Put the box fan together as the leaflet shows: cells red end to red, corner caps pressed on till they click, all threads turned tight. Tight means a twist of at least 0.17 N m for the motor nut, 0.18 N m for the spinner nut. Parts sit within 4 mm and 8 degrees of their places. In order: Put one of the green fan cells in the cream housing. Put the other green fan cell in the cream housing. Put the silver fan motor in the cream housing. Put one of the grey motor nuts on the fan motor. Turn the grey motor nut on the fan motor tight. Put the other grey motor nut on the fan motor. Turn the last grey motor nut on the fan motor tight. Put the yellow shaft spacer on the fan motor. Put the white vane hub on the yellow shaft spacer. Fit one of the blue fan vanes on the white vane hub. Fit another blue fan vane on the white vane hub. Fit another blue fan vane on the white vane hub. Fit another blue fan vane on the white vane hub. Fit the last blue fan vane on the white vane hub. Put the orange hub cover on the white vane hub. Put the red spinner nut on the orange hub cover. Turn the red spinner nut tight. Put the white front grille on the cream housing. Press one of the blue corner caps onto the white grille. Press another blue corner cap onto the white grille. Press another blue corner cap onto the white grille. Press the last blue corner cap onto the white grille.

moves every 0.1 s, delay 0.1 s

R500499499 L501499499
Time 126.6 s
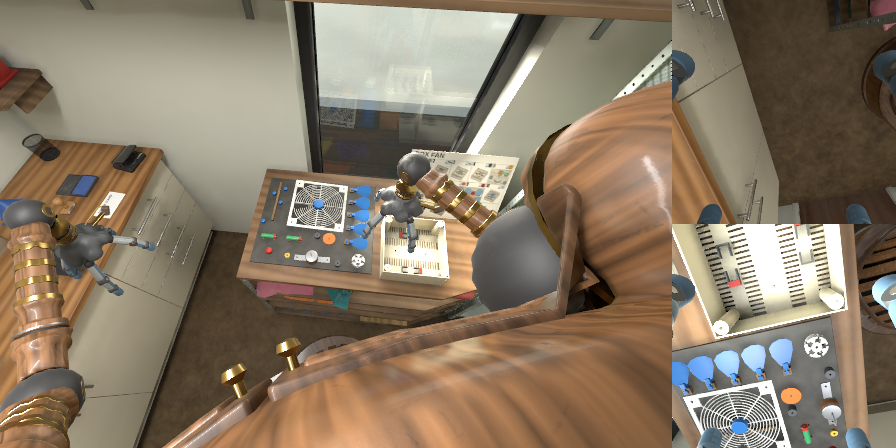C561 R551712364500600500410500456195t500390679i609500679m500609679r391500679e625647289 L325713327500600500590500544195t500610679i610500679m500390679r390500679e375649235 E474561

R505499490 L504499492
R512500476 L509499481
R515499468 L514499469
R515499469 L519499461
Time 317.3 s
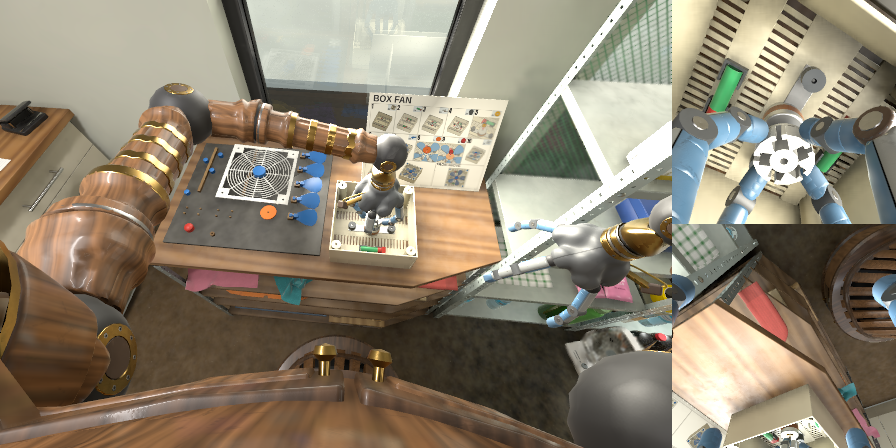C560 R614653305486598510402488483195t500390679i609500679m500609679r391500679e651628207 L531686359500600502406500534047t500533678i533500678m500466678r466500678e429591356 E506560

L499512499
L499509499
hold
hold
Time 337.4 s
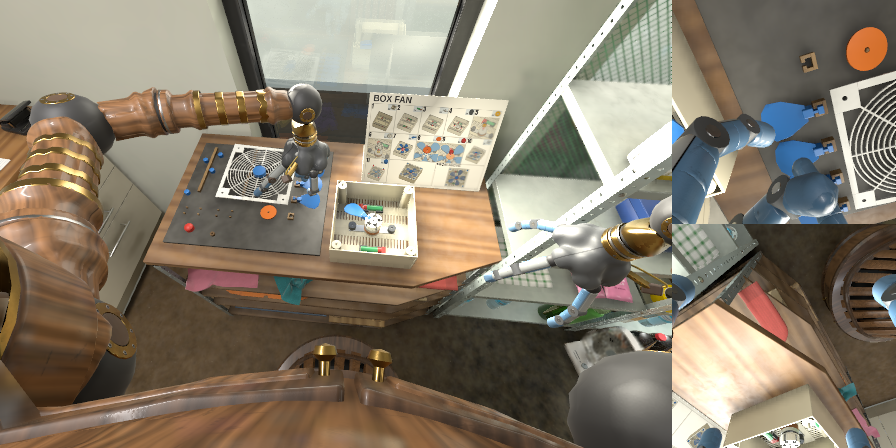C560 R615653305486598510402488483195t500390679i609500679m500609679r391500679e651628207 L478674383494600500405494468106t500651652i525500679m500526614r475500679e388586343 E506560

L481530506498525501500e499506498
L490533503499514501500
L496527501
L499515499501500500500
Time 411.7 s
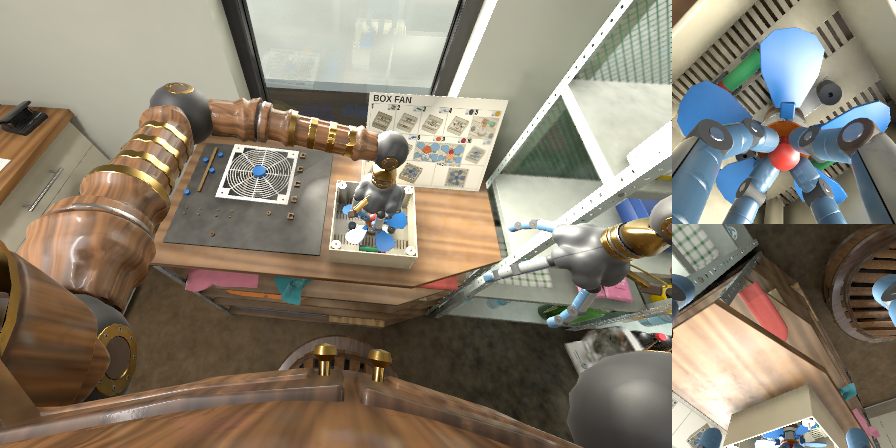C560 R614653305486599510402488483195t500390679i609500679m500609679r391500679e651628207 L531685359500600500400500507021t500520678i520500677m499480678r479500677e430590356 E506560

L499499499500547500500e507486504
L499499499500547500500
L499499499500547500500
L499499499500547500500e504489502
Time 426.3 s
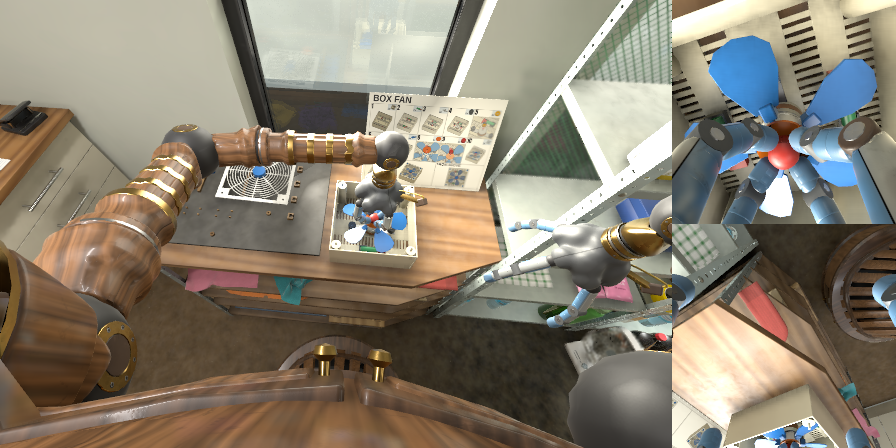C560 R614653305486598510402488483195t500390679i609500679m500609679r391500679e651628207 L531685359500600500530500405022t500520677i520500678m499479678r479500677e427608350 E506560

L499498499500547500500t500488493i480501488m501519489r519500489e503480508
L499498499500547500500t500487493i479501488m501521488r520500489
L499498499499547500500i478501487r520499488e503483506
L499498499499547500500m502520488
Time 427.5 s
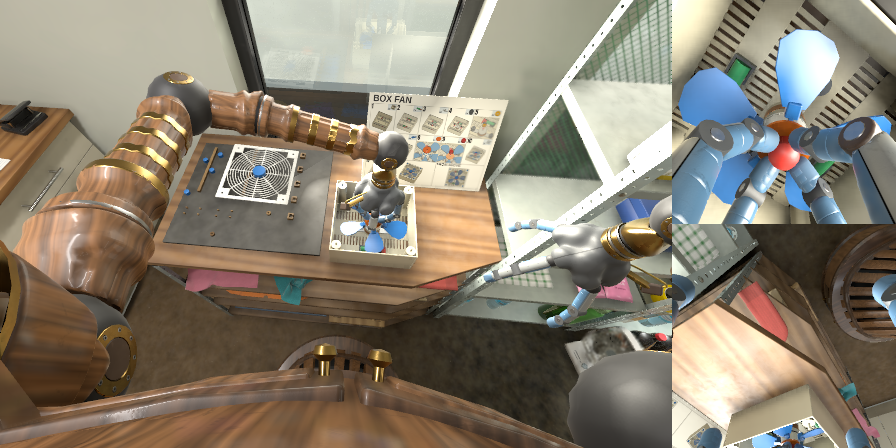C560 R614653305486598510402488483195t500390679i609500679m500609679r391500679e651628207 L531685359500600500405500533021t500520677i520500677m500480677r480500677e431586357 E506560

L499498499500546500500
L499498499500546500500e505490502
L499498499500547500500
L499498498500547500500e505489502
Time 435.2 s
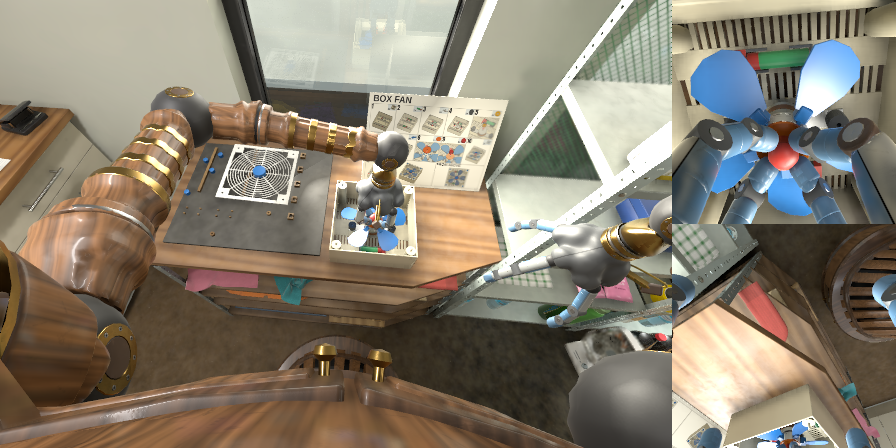C560 R614653305486599510402488483195t500390679i609500679m500609679r391500679e651628207 L531685359500600500414500449022t500520678i520500678m500478677r479500677e429592356 E506560

L500499498500547500500t500488493i482500490m502518490r518499490
L500499498500547500500e504487503
L500499498500546500500
L500499498500546500500i481500490e506487503
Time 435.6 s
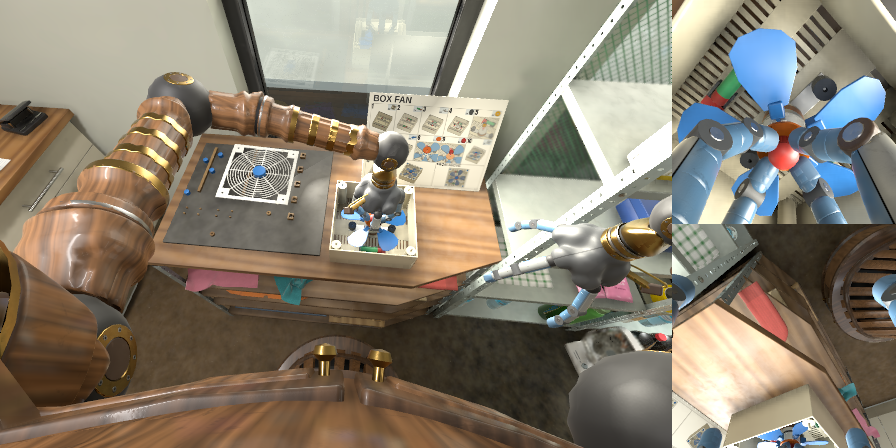C560 R614653305486599510402488483195t500390679i609500679m500609679r391500679e651628207 L531686359500600500402500520022t500520678i520500678m500479677r479501677e431585357 E506560

L499499498500547500500
L499499498500547500500e504490502
L499499498500547500500i481499489
L500499498500547500500e505489502
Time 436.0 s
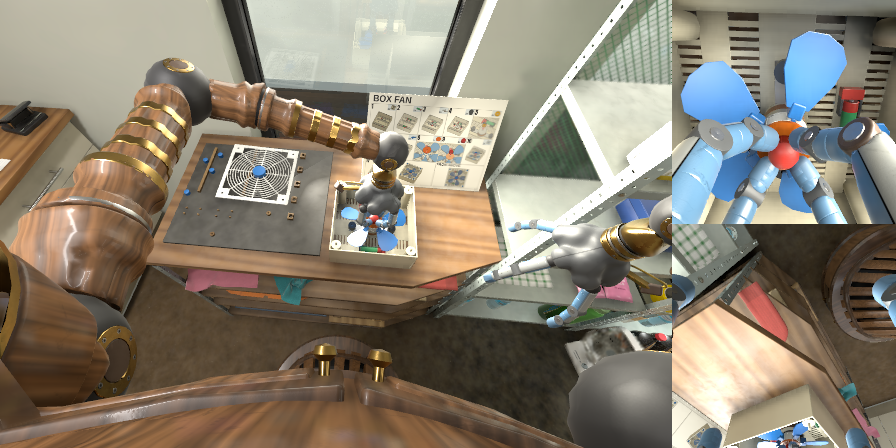C560 R614653305486598510402488483195t500390679i609500679m500609679r391500679e651628207 L531686359500600500440499580022t500520678i520500678m500479677r479501677e433580358 E506560

L499499498500547500500
L499499498500547500500e504492501
L499499498500547500500
L499499498500547500500e504493501
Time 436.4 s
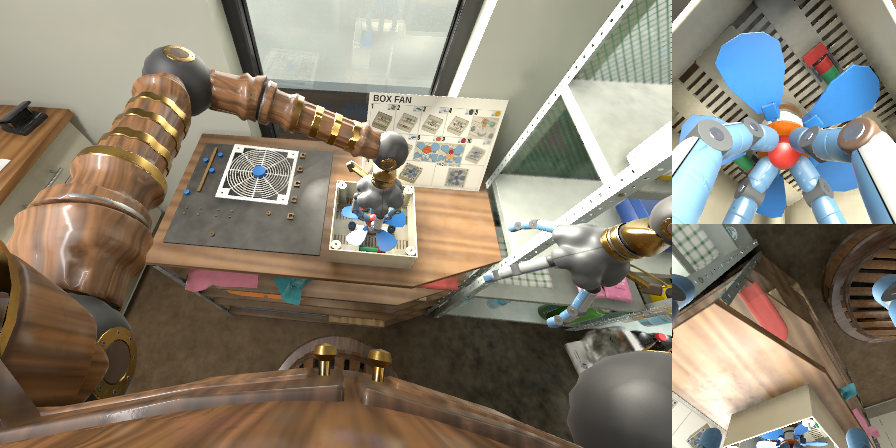C560 R614653305486599510402488483195t500390679i609500679m500609679r391500679e651628207 L531686359500600501510500600022t500520678i520500678m500479677r479501677e434576359 E506560

L499499498500546500500
L499499498500532500500e504493501
L499499498500513500500
Li482500490m501517491
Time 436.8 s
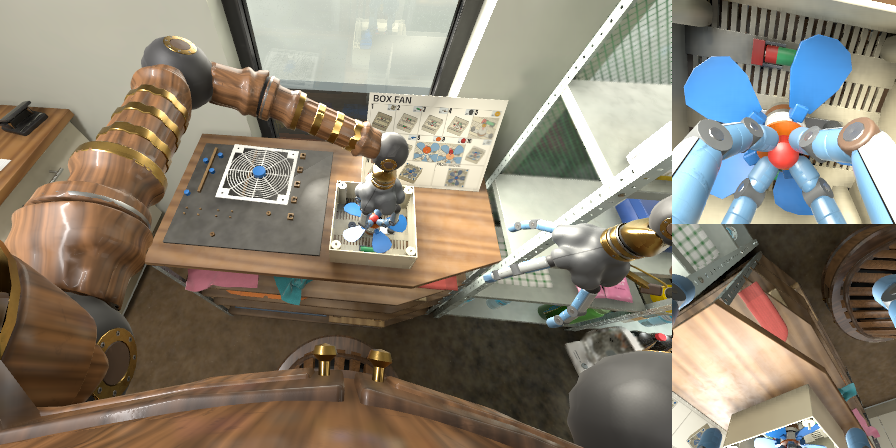C560 R614653305486599510402488483195t500390679i609500679m500609679r391500679e651628207 L531686359500600501567500574022t500520677i520500678m500479677r480500677e436572360 E506560

Lt500488494r517499491
Lm501516491
L499498498t500495497i492500496m500508496r508500496
L499497498t500501500i500499500m500499500r499500500
Li501500500
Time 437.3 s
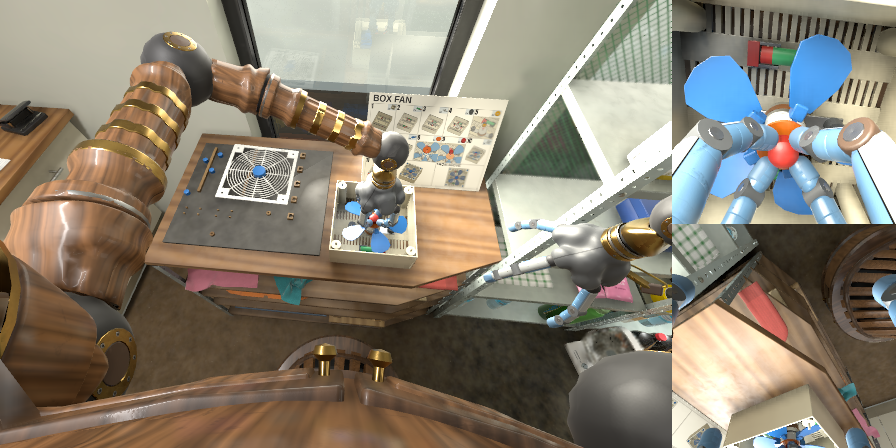C560 R614653305486599510402488483195t500390679i609500679m500609679r391500679e651628207 L531685359500600501569500573023t500521678i522501678m500478678r479501677e436571360 E506560

L499497498t500501500i501500500m500499500r498500500
L498497499500486500500t500501499i501500499m500498499
L498498499500467500500t500503499i502499499m500496500r496500500
L499499499500456500500t500505500i505499500m500495501r495500501e497510499
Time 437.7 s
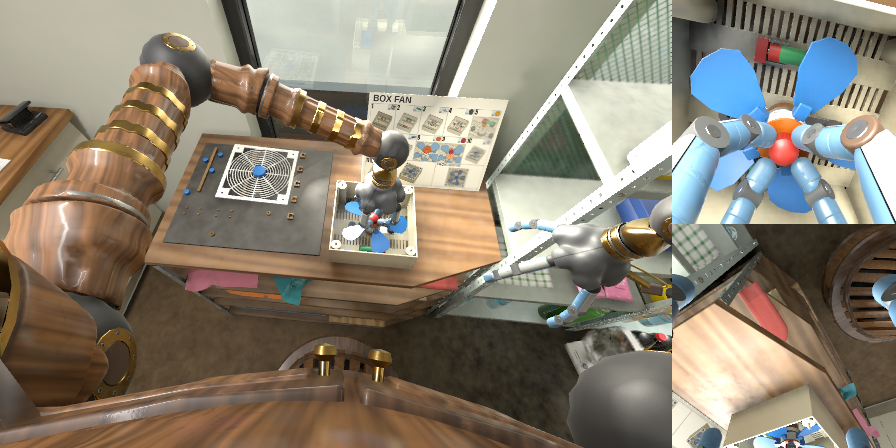C560 R614653305486598510402488483195t500390679i609500679m500609679r391500679e651628207 L531684359500600500556500583028t500523678i524501678m500476677r477501678e436572360 E506560

L499500500500454500500t500506501e498508499
L499500500500455500500t500504501r497499501
L499500499500455500500t500501501m500498501e498509499
L499499499500454500500r498500500
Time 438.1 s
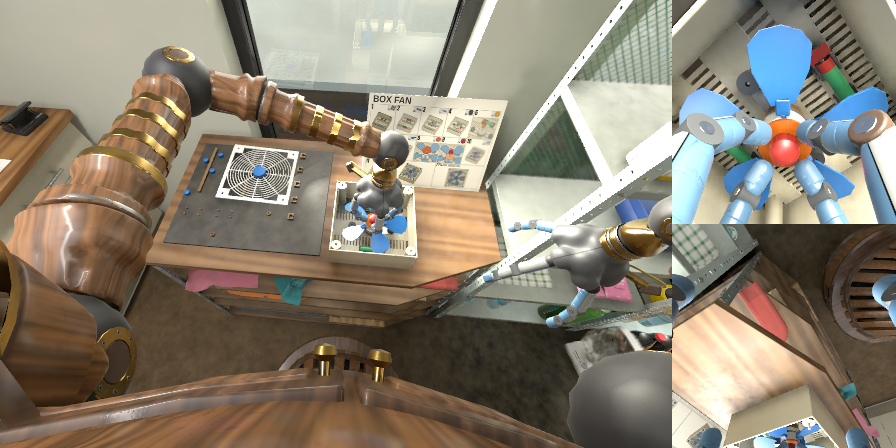C560 R614653305486598510402488483195t500390679i609500679m500609679r391500679e651628207 L531685359500600500489500599038t500530679i529500679m500472678r472500679e434576359 E506560

L499499499500454500500e499508499
L499499499501455500500r499500500
L499499499501455500500
L499500499500454499500e497512498
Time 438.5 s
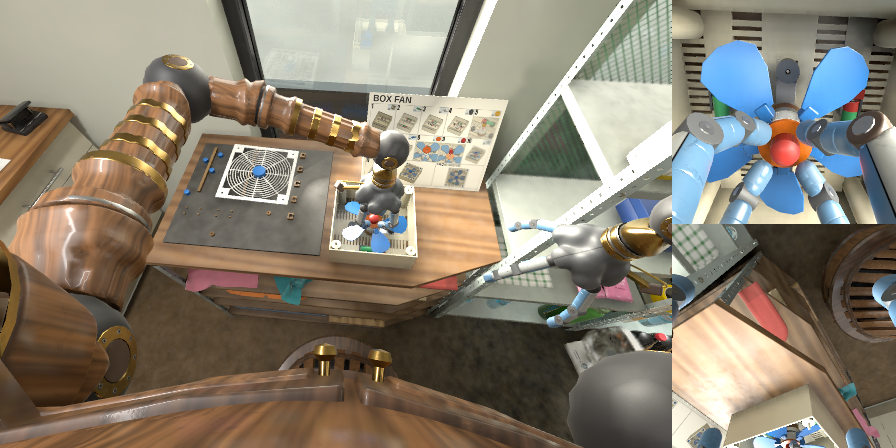C560 R614653305486598510402488483195t500390679i609500679m500609679r391500679e651628207 L531684359500600500426499568039t500529679i529500679m500471679r471500678e433579359 E506560

L499500499500454500500
L499499499500454500500
L499499499500453500500e498513497
L499500499500453500500
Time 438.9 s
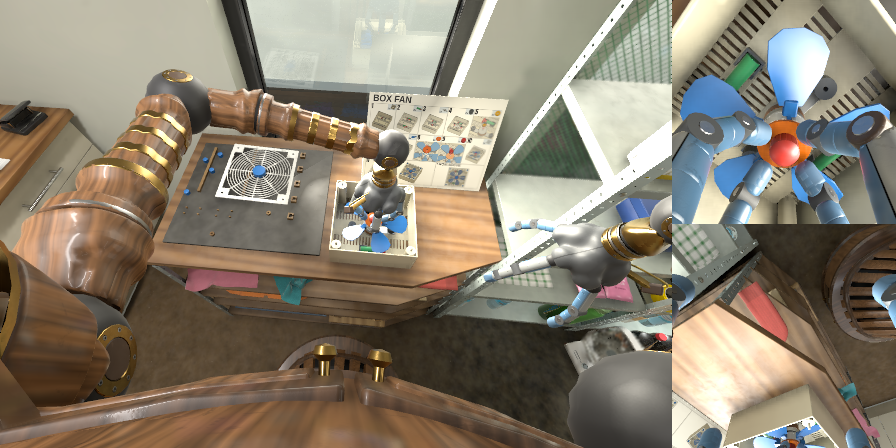C560 R614653305486599510402488483195t500390679i609500679m500609679r391500679e651628207 L531684359500600500400500501039t500529679i529500679m500471679r471500679e431585357 E506560

L499499500500453500500e498513497
L499500499500452499500
L499499499501452500500e498514496
L499500499500453500500
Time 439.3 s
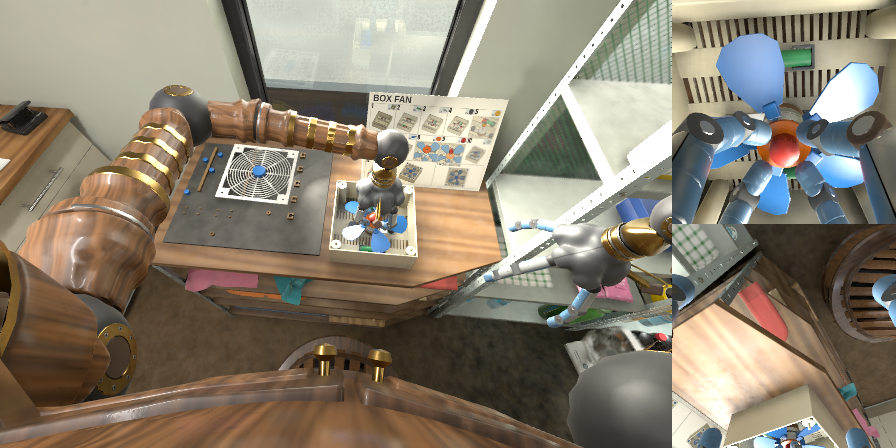C560 R614653305486598510402488483195t500390679i609500679m500609679r391500679e651628207 L531684359500600500426500433039t500529679i529500679m500471679r471500679e429591356 E506560

L499499499500453500500e499516495
L499499498500452500500
L499499499501452500500e499516495
L499500499501453500500
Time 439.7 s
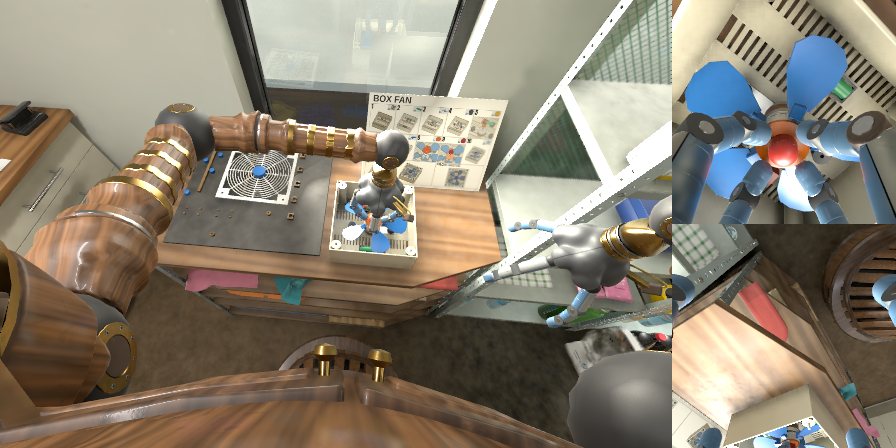C560 R614653305486598510402488483195t500390679i609500679m500609679r391500679e651628207 L531684359500600500491500400039t500529679i529500679m500471679r471500679e428599353 E506560

L499500499500453500500e500518493
L499500499500456500500
L499500500501473500500
L499500499
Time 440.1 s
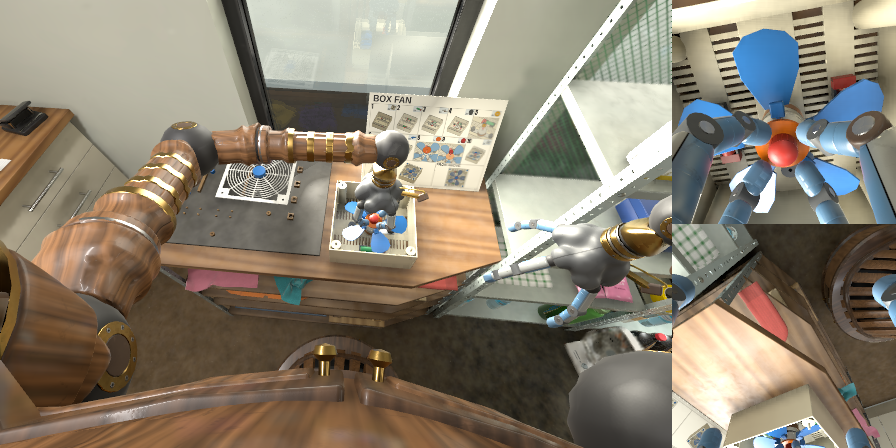C560 R614653305486598510402488483195t500390679i609500679m500609679r391500679e651628207 L531685359500600500555500417039t500529679i529500679m500471679r471500679e427607350 E506560

hold
hold
L499500499500500500500t500496500i498500501m500503500r502500501
Lt500494500i496500501m500505500r504500501
L499499499t500494500i495500500m500506500r505500500
